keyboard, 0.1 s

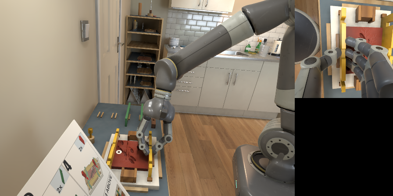R 45 417 526, -15 93 -34, -99 -14 6, 5, tips 0 -17 176, 30 12 178, 0 11 178, -30 11 178. Base. Camera 488, 3 40 92, 100 -8 0

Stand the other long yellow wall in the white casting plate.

> z2 thumb 0 -1 0 index 0 2 0 middle 0 2 0 ring 0 2 0
